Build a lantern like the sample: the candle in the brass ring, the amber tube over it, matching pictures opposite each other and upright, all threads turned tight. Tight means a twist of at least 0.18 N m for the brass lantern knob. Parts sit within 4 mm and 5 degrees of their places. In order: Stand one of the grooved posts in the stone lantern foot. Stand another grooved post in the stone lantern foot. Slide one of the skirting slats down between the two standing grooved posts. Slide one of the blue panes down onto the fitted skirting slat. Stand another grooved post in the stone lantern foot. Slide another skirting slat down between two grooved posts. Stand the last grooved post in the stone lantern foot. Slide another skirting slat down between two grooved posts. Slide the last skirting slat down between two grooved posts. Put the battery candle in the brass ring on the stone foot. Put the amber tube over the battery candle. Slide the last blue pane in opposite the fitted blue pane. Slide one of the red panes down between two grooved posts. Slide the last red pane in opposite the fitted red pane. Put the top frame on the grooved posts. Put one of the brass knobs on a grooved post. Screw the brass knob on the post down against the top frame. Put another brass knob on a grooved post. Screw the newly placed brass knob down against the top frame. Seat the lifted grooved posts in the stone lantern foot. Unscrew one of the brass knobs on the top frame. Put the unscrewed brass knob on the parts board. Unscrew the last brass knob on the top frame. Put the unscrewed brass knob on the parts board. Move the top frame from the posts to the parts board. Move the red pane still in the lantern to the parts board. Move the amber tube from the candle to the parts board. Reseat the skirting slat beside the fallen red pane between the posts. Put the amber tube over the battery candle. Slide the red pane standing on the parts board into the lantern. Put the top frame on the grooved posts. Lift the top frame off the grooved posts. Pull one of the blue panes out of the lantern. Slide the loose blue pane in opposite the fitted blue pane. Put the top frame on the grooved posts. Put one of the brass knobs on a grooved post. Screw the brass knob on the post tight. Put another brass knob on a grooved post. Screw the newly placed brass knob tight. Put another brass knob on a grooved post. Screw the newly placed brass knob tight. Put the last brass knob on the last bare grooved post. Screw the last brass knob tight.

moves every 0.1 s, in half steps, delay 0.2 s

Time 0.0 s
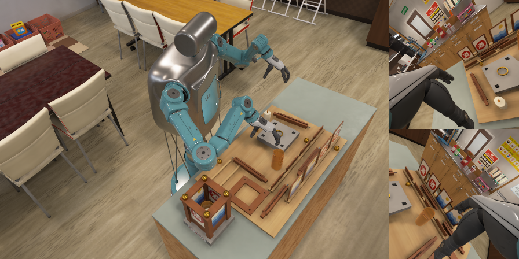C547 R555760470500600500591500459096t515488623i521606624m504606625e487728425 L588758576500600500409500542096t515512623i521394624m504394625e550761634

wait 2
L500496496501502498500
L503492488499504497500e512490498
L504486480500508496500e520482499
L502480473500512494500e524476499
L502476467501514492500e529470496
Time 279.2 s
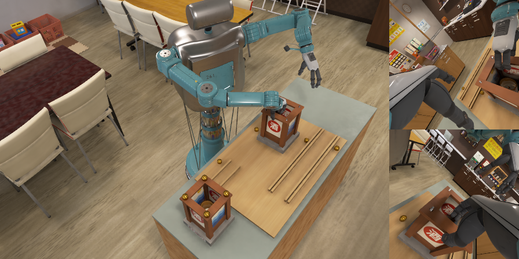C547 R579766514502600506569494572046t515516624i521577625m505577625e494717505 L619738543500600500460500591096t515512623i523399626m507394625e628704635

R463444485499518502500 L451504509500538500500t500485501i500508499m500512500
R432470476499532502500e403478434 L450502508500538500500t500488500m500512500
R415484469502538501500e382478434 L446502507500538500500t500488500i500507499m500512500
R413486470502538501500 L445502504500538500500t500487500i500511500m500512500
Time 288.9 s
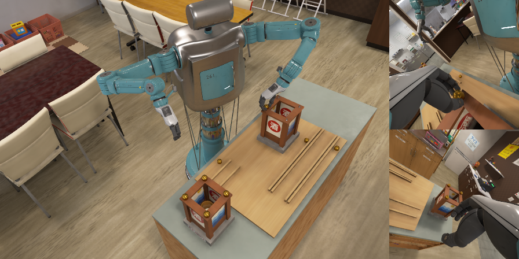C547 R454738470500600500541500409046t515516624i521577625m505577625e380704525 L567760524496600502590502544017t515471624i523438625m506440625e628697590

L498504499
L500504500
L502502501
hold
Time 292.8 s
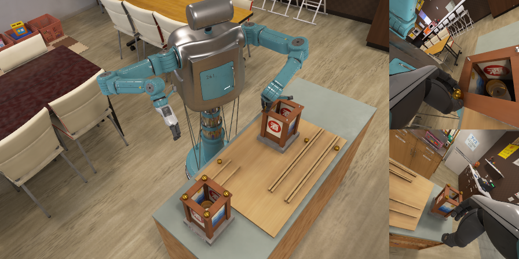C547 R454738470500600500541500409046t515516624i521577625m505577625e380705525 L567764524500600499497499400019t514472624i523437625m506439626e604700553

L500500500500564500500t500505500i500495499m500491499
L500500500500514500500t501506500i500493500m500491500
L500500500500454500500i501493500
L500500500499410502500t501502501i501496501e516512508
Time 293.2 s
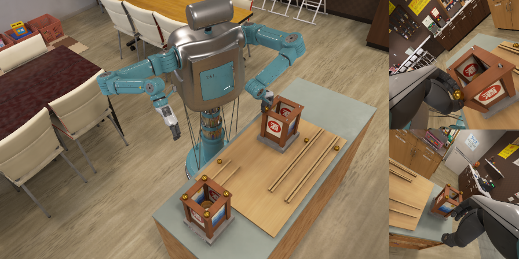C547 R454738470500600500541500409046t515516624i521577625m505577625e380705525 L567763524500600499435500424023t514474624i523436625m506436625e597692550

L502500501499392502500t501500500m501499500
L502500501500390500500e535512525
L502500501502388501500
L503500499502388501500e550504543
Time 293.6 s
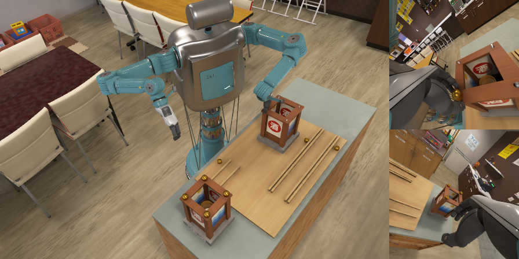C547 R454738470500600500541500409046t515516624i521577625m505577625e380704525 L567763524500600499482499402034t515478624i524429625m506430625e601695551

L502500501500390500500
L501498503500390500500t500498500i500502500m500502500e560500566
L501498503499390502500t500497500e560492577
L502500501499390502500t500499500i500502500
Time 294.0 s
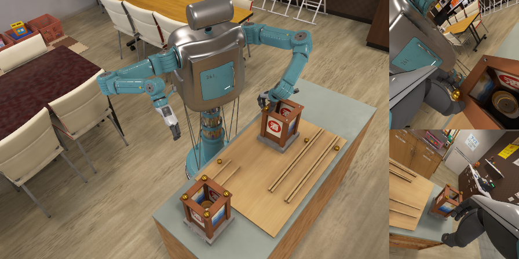C547 R454738470500600500541500409046t515516624i521577625m505577625e380704525 L567763524501600500560500420033t515477624i524429625m507429625e611696560

L500500500500390500500t500496500i500505500m500505500e547486587
L499498502500396500500i500505500
L499498502499436502500i500505500m500505500
L500500500499488502500t500497500m499500500
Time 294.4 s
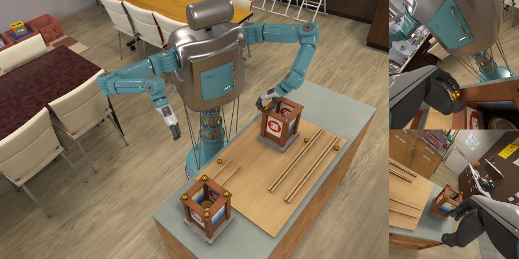C547 R454738470500600500541500409046t515516624i521577625m505577625e380705525 L568763524501600501599499489028t515475624i524432625m507432625e622694577

L501502498500546500500t500499500m500501500e486510464
L499502497501588498500t500494499i499503499m500503499
L499500497500608500500t500492498i499504498m500505498e456512416
L498500499500612500500t500491497i499505498
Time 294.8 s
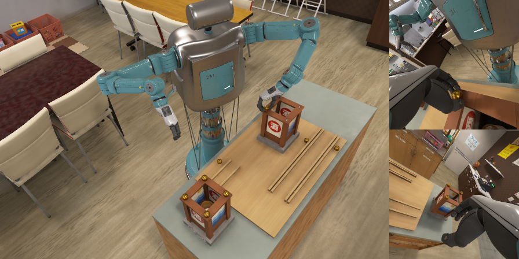C547 R454738470500600500541500409046t515516624i521577625m505577625e380705525 L568763524500600500600500503022t516472624i524436626m506435625e624694581

L498500499500612500500t500490497m500505498e442508419
L498500499501612498500t500489497i499505499m500506498
L498498499501612498500t500488496i499506498m500507497e439494437
L498498499501612498500
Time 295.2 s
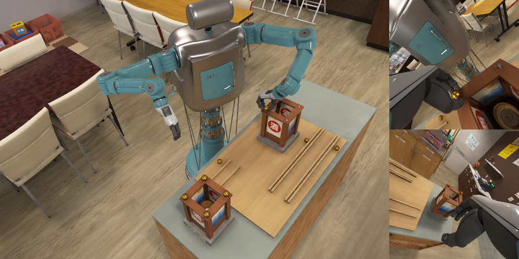C547 R454738470500600500541500409046t515516624i521577625m505577625e380704525 L567763524500600500572500430018t516470623i524438625m506436625e614696564

L498500499498612499500t500486496i499507498m499508497e450488459
L498500499498612499500
L500498500499612497500e468486479
L500498500501604498500
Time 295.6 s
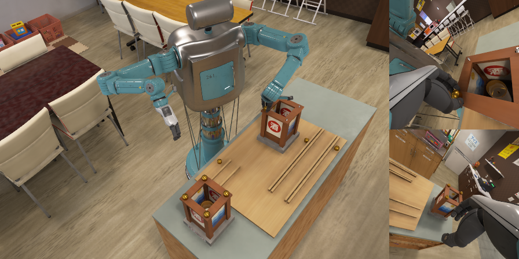C547 R454738470500600500541500409046t515516624i521577625m505577625e380704525 L567764524500600500498500400017t516469623i523438624m506437625e602696553

L500498500500566500500e489484496
hold
hold
Lt499488497i499506499m500507498
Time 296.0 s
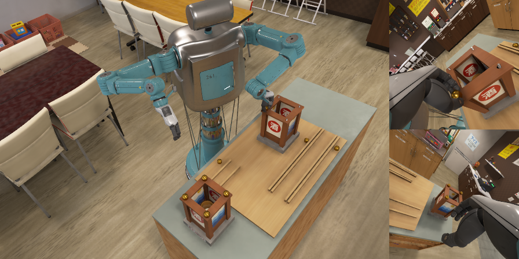C547 R454738470500600500541500409046t515516624i521577625m505577625e380704525 L567763524500600500435500424017t516469624i523438625m506437625e598693550

hold
hold
L500500500500498500500t500494498i500503499m500503498
L500500500500488500500t501500500i500500499m500500499
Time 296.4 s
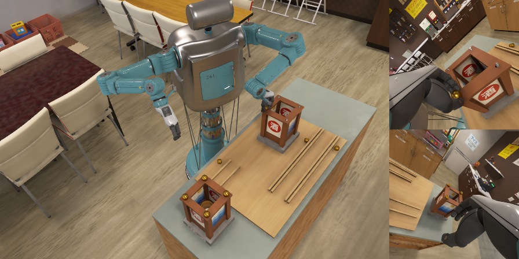C547 R454738470500600500541500409046t515516624i521577625m505577625e380704525 L567763524500600500434500425017t516470624i523439625m506437625e598692550

L500500500500452500500t500501500i500499500m500499500
L500500500500412500500t500501500i500498500m500498500e516514508
L500500500500392500500t500502500i500497500m500498500
L500500500500390500500t500502500i500496500m500498500e535514525
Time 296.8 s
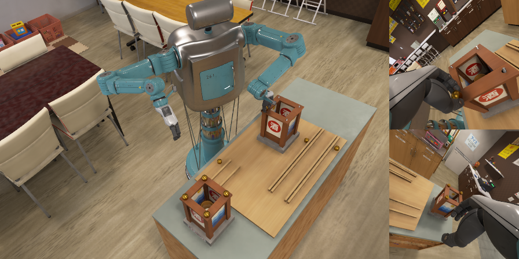C547 R454738470500600500541500409046t515516624i521577625m505577625e380704525 L567763524500600499454500411020t516471624i524438625m506435625e598693550

L502500501500390500500t500505500i500493500m500495500
L502500501500390500500t500504500e550504543
L502500501500390500500
L502500501499390502500e558494566
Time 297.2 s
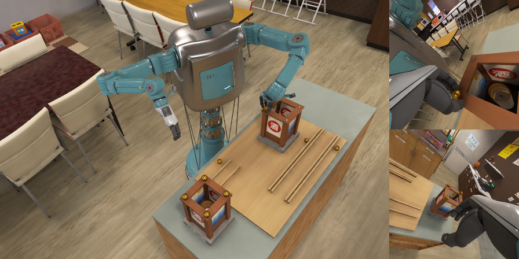C547 R454738470500600500541500409046t515516624i521577625m505577625e380704525 L567763524501600500533499406029t515475624i524432625m506431625e605697555

L501500503499388502500
L501498503500388500500t500499500i500502500m500502500
Re500502500 L501500503500390500500t500496500i500501500e546484585
L499500502499392502500t500498500
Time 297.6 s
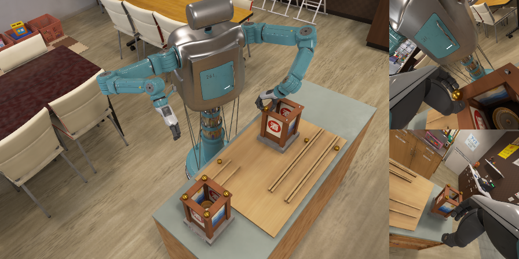C547 R454738470500600500541500409046t515516624i521577625m505577625e380704525 L567763524501600500592499460032t515477624i524429625m506429625e617696568

L499498502499396502500t500496500i500504500m500505500e523466572
L500498500500404500500t500496500
L498498499499432502500i500504500m500505500
Lt500501500i500499500m501500500
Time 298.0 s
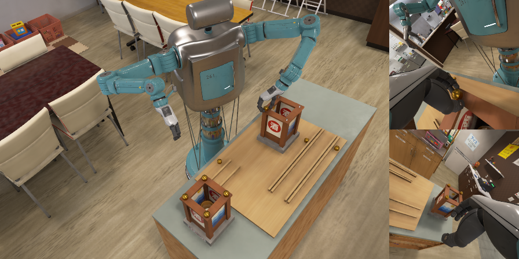C547 R454738470500600500541500409046t515516624i521577625m505577625e380704525 L568763524501600501593499536026t516473624i524432625m506433625e625691585

L500502500500522500500t500495499i500503500m500503499e508536497
L501502498501568498500t501490497i499505499m500505498
L503502499502594501500t500492498i499504499m500504499
L498500499501606503500t500493498i499504499m500504499
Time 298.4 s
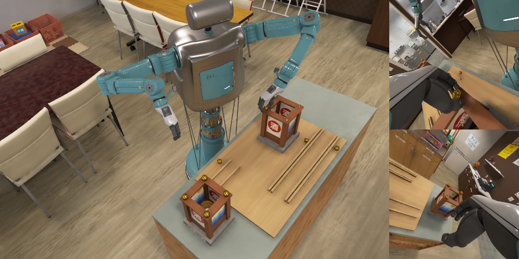C547 R454738470500600500541500409046t515516624i521577625m505577625e380704525 L567763524501600500590499543020t516470624i524434625m506436625e626689589

L498500499500612500500t500492498i499505499e462522416
L498500499500612500500t500490497i499506498m500505498
L498500499500612500500t500488497i499507498m500506498
L498500499500612500500t500486496i499507498m500506497e442502423
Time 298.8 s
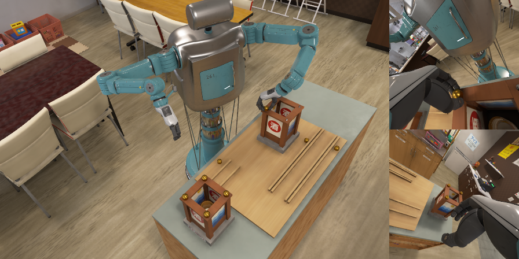C547 R455738470500600500541500409046t515516624i521577625m505577625e380704525 L568763524500600500594500467019t516469624i523435625m506437625e622698575

L500498500499612497500e436484428
L500498500499612497500
L500500500499612497500t499487496e445484453
L500500500500612500500
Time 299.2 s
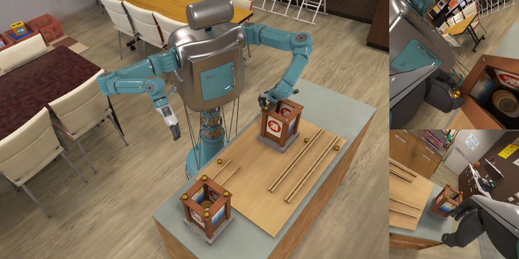C547 R454738470500600500541500409046t515516624i521577625m505577625e380705525 L567763524500600500540500408018t516469624i523435625m506437625e610699559

L500498500501612498500t499489497i499506498m500505498e463482475
L498498499500610500500t499492498i500505499m500504499e472472485
L498498499500588500500t499496499i500503499m500502499e478462491
L499500502500544500500t500499500i500501500m500501500
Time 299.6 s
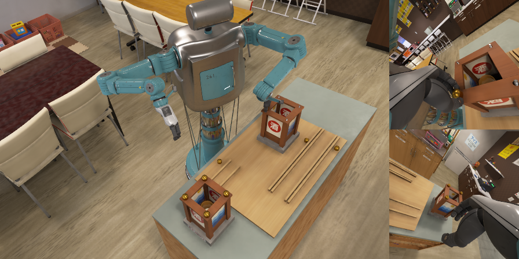C547 R454738470500600500541500409046t515516624i521577625m505577625e380704525 L567763524500600500460500409018t516469624i523435625m506437624e600696551

L502500501500490500500t500501500i499499500m500499500
L502500501500436500500t500501500i499498500m500499500e507506503
L501500498500400500500t500501500i500497500m500498500
L501500498500388500500t500502500i500497500m500497500e529514518
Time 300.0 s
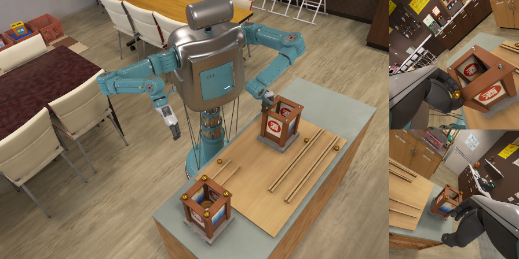C547 R454738470500600500541500409046t515516624i521577625m505577625e380704525 L567763524500600500444500417021t516471624i524434625m506436625e597692550

L502500501500388500500t500504500i500497500m500496500
L502500501500390500500e547506538
L502500501500390500500t500503500m500497500
L502498501500390500500t500502500i500499500e558500559
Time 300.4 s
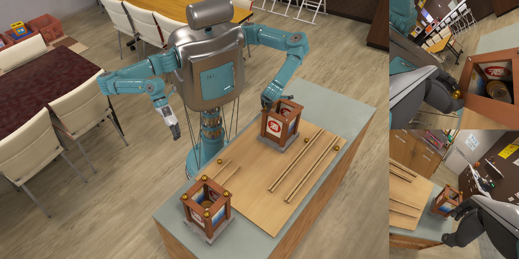C547 R454738470500600500541500409046t515516624i521577625m505577625e380705525 L567763524501600500521500402027t515473624i523431625m506432625e603695553

L501500503500390500500t500502500m500498500
L501500503500388500500e557490578
L502500501499388502500t500498500m500501500
L502500501499390502500t500493499i500503499m500503499
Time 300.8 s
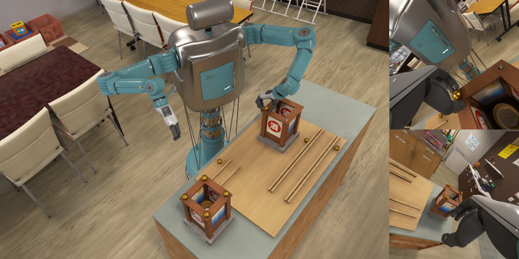C547 R454738470500600500541500409046t515516624i521577625m505577625e380705525 L567764524501600500586499449031t515476624i523430625m506430625e615695566

L499502502500394500500t500496500i500504500m500504500
L499498502500400500500t500497500m500504500
L497498501499412502500t500498501i500503501m500503501
L498498499499448502500t500501500m500501500
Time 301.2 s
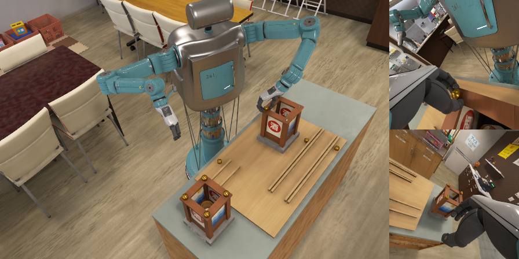C547 R455738470500600500541500409046t515516624i521577625m505577625e380704525 L568764524501600501597499526024t515472624i523432625m506433625e625692583

L498498499499490502500t500496499i500503499m500502499
L501500498500540500500t501489497i500505498m500505498e507552488
L501502498500580500500t501483495i499508497m500508497
L503502499500602500500i499507498
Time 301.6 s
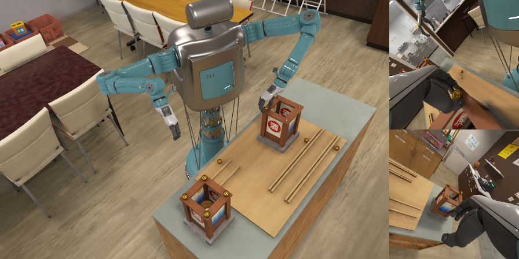C547 R454738470500600500541500409046t515516624i521577625m505577625e380704525 L567763524500600500587500550021t516471624i523435625m506435625e626687589

L498500499500610500500e468524418
L496500499502612501500t500486496
L496500499500612500500
L498500499500612500500e444508418
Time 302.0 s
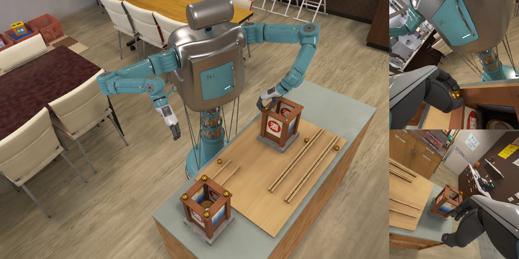C547 R454738470500600500541500409046t515516624i521577625m505577625e380704525 L568763524500600500598500479018t516469624i523436625m506436624e623698578

L498500499501612498500e436494421
L498500499501612498500e436486432
L498500499499612497500e440482444
L500500500499612497500
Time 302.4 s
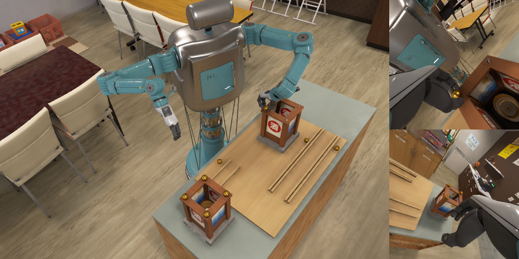C547 R455738470500600500541500409046t515516624i521577625m505577625e380705525 L567763524500600500560500420018t516469624i523436625m506436624e612700561

L500500500499612497500e459488469
L498500499501612498500e466480478
L498500499501608498500e469458486
L500500500500574500500
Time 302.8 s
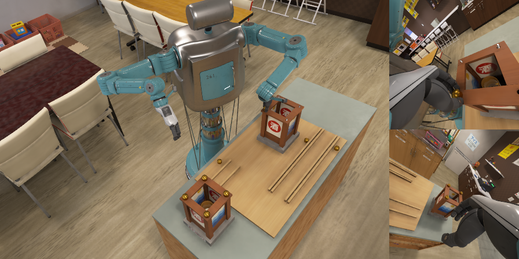C547 R454738470500600500541500409046t515516624i521577625m505577625e380704525 L567763524500600499472499404018t516469624i523436625m506436624e602697552

L500500500500532500500
hold
hold
L500500500500496500500t500488496m500506498
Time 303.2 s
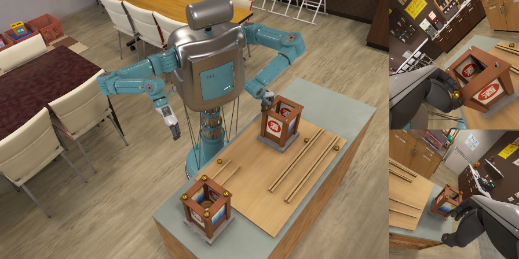C547 R454738470500600500541500409046t515516624i521577625m505577625e380705525 L567763524500600500433500426018t516469624i523436625m506436624e597692550

L500500500500488500500t500495499i500502500m500503500
L500500500500450500500t500501500i500499500m500499500e504502501
L502500501500412500500t500501500
L503500499500392500500t500502500i500498500m500498499
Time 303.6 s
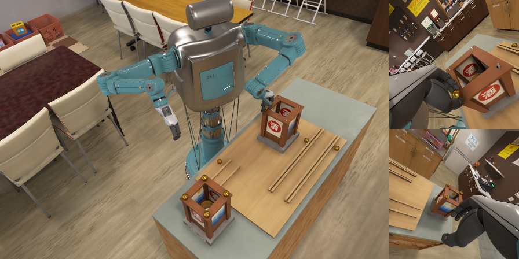C547 R454738470500600500541500409046t515516624i521577625m505577625e380705525 L567763524500600500439500420019t516469624i524436625m506435625e597692550

L503500499500388500500t500502500i500497500m500498500e537514525
L502500501500390500500t501504500i500496500m500496500
L500500500500390500500m500498500e551500546
L500500500500390500500t500504500m500498500
